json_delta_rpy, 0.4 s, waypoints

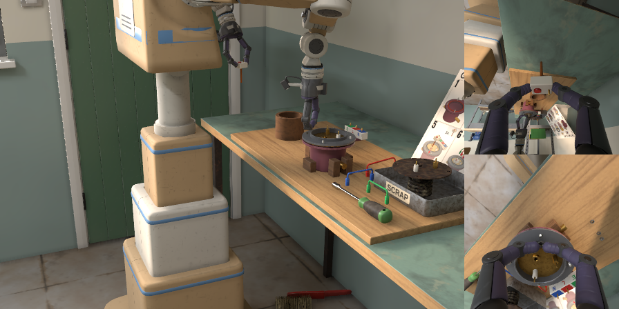R 317 -275 122, 0 0 -100, 71 71 0, 4, tips 0 -12 130, 0 9 131. L 332 269 218, 13 -46 -88, 97 26 0, 31, tips 0 24 146, 0 -23 146. Base. Camera -440 -1599 591, 34 88 -34, 93 -37 -1

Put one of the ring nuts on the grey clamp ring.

{"right": {"position": {"x": -6.4, "y": 5.0, "z": -5.4}, "rotation": {"roll": 0.3, "pitch": -0.3, "yaw": 0.5}, "grip": 0.00, "thumb": {"thumb_x": 0.0, "thumb_y": 4.2, "thumb_z": -2.7}, "index": {"index_x": 0.0, "index_y": -8.0, "index_z": -4.3}}, "left": {"position": {"x": -0.2, "y": 0.0, "z": 0.2}, "grip": 0.12, "thumb": {"thumb_x": 0.0, "thumb_y": -11.8, "thumb_z": -3.8}, "index": {"index_x": 0.0, "index_y": 16.0, "index_z": -5.5}}, "base": {"forward": 0.0, "left": 0.1, "turn_left": 0.0}}
